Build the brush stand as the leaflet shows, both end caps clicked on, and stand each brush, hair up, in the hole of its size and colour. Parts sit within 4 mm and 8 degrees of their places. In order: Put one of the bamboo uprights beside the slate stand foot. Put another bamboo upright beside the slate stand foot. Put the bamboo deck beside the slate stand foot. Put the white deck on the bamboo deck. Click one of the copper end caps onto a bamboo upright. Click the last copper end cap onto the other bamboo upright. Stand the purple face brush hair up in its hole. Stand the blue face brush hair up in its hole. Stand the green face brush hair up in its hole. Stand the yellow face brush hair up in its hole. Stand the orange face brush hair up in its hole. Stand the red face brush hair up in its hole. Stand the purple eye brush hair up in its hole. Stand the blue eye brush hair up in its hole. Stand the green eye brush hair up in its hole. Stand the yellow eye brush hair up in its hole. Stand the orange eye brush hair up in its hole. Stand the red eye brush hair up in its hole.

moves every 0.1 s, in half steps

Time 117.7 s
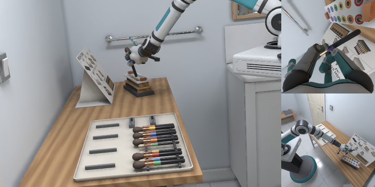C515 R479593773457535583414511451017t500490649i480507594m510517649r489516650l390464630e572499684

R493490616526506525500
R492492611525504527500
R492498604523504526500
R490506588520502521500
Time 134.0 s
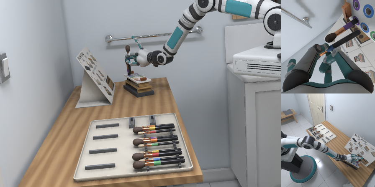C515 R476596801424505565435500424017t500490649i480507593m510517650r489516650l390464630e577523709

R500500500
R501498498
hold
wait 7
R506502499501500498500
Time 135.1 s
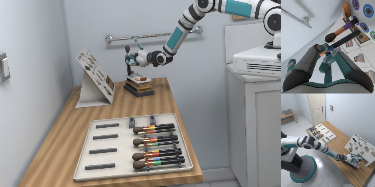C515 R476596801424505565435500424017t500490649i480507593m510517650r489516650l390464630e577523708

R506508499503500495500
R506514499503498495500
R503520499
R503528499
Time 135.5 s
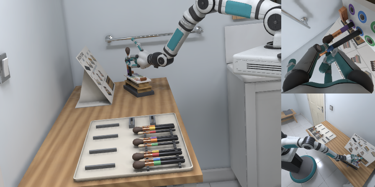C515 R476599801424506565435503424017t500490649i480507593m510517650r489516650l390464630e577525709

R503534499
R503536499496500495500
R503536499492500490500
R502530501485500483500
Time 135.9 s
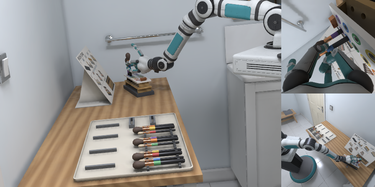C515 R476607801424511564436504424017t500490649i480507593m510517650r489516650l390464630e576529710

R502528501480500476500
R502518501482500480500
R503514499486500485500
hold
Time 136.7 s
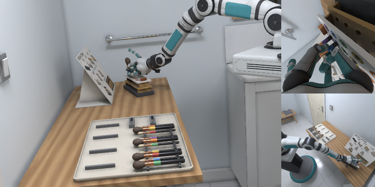C515 R476614801428531562436504423017t500490649i480507593m510517650r489516650l390464630e577527709

Rm505500500
Rt500496500m506499500r496501500
Rt500496500m504501500r497502500
Rt500496500m501503500r499502500
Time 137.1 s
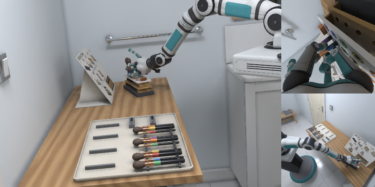C515 R476614801428531562436504423026t500485649i480507593m516517650r485518650l390464630e577527709

Rm499503499r501501499
Rt500499499m498501499
Rm498499499r501499499
Rt500501498m498498498r501498498
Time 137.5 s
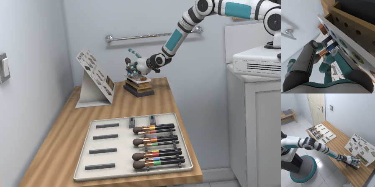C515 R476614801428531562436504423026t500483648i480507593m514519649r486518648l390464630e577527709

hold
Rm498498498r501499498
hold
Rr501500500
hold
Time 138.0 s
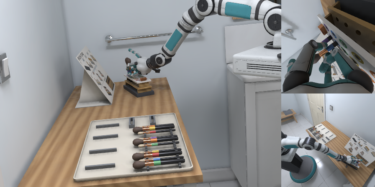C515 R476614801428531562436504423022t500484646i480507593m512516646r488517646l390464630e577527709

R504496498
R509494494
R515492489
R521488476498500499500
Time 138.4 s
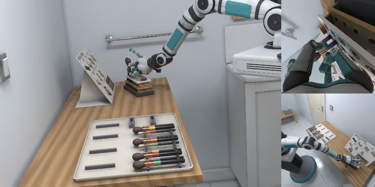C515 R478613799428531562436504423022t500484646i480507593m512516646r488517647l390464630e577525709

R526482462497500498500
R526478441492498494500
R524474419487496491500
R519470399482494488500
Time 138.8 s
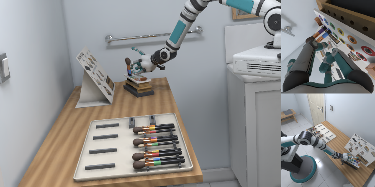C515 R483609785428539558438501422022t500484646i480507593m512516646r488517647l390464630e579511704

R514468385479494485500
R508468379477494484500
R508472376478492482500
R509474375478490482500
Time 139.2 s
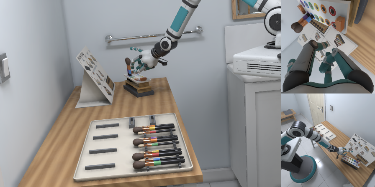C515 R485603759431555547442496419022t500484646i480507593m512516646r488517647l390464630e582493692

R507476374478490482500
R507478374481490482500
R507480374483490483500
R507482374483490483500
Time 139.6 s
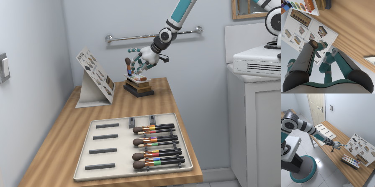C515 R486600732436569534447492416022t500484646i480507593m512516646r488517647l390464630e586481679

R505484372483490483500
R507486371485488483500
R507488371485486483500
R506490368486488481500
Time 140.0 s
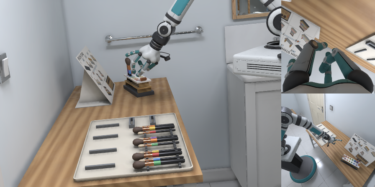C515 R488598705443580521453489413022t500484646i480507593m512516646r488517647l390464630e590475668

R504492367488488482500
R506494368490486483500
R507498371489486480500
R507500371489486480500
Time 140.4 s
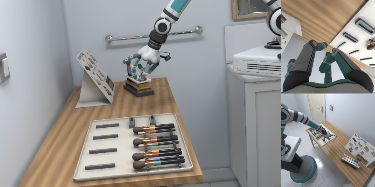C515 R490597677454588510459489409022t500484646i480507593m512516646r488517647l390464630e592472659

R507502371491484482500
R505504372494484481500
R507506374494484481500
R507508374494484481500
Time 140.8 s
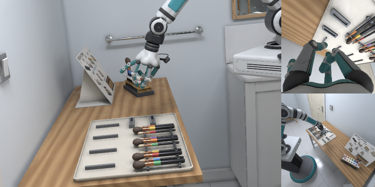C515 R491599649466594502469490406022t500484646i480507593m512516646r488517647l390464630e590472650

R507510374496486481500
R507512374496486481500
R507514374498484482500
R507516374498484482500
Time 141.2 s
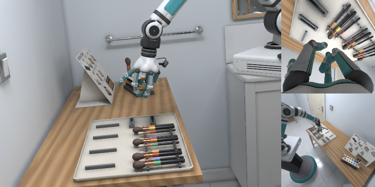C515 R493602621480598498478493403022t500484646i480507593m512516646r488517647l390464630e585476640

R507518374500486483500
R508520376500488486500
R508524376500488486500
R508526376500488486500
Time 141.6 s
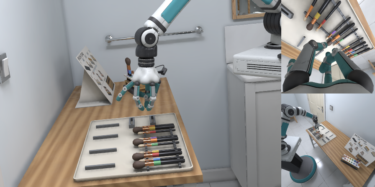C515 R495608594492600498486496401022t500484646i480507593m512516646r488517647l390464630e579484628

R508526376502488487500
R508528376502488487500
R506532378502488489500
R508534379501490491500
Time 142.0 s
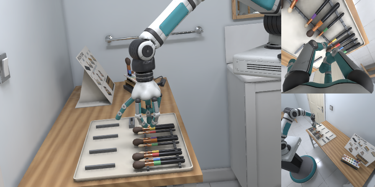C515 R496614568501600500495500400022t500484646i480507593m512516646r488517647l390464630e573498613

R508534379500492493500
R507536388501492496500
R506540400499492497500
R507540422498494499500
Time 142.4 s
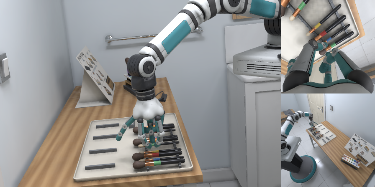C515 R498623544505600501501501400022t500484646i480507593m512516646r488517647l390464630e571517600

R506536446
R502526472497498501500
R501516491
R502506501
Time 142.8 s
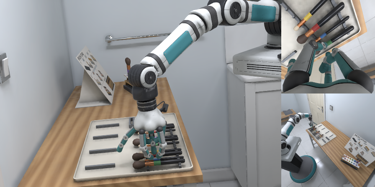C515 R498628539505600500502500400022t500484646i480507593m512516646r488517647l390464630e570527596

R502502501
hold
hold
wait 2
R502496504
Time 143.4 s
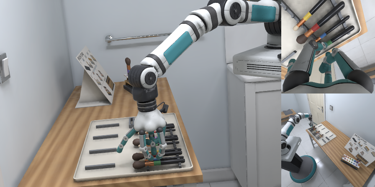C515 R498629539505600500502500400022t500484646i480507593m512516646r488517647l390464630e570527596

hold
R502498504
hold
hold
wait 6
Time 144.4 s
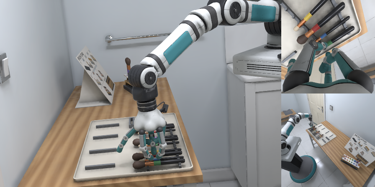C515 R498629539505600500502500400022t500484646i480507593m512516646r488517647l390464630e570527597

R503512502
R503526502
R502534501
R500528500
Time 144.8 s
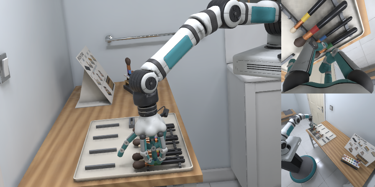C515 R498633539505600500502500400022t500484646i480507593m512516646r488517647l390464630e570530596

R501518503
hold
R503498502
hold
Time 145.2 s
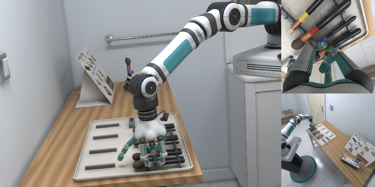C515 R498636539505600500502500400022t500484646i480507593m512516646r488517647l390464630e569532596

Rt500505500m498497500r502497500
hold
Rt500505500
Rt500505499m498497500r501497500
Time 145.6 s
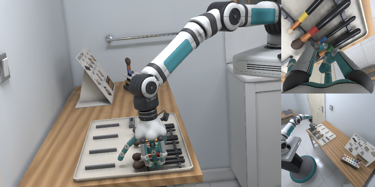C515 R498636539505600500502500400018t500487647i480507593m511515647r489515647l390464630e569532596

Rt500506499
hold
Rt500506499m499497500r501496500
Rt500507498r500496500
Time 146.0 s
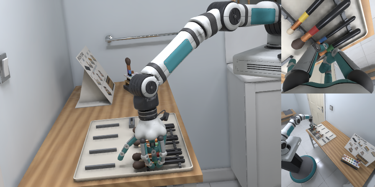C515 R498636539505600500502500400017t500488649i480507593m510515648r489515648l390464630e569532596

Rt500509496
hold
hold
R502494501
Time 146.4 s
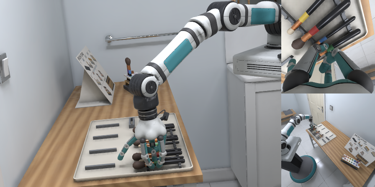C515 R498636539505600500502500400017t500489649i480507593m510516649r489516649l390464630e569531596

R503484502
R502470508
R499460519500502500500
R493456541499504502500
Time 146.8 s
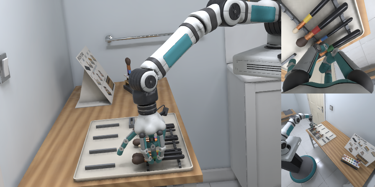C515 R498631541505600500501500400017t500490649i480507593m510517649r489516650l390464630e570526597

R490458564499506504500
R486462587498506506500
R484468603497508508500
R483470612496510509500
